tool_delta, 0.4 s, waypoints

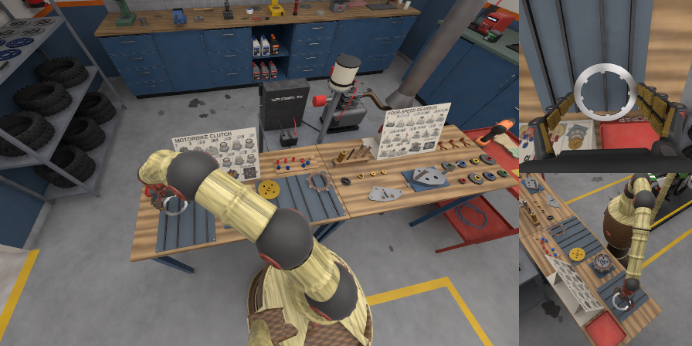R -418 876 398, -2 100 1, -98 -1 -19, 121. Base. Camera 925, 1 83 56, 100 -1 0

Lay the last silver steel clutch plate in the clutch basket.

R539351431501501504495 B500500500
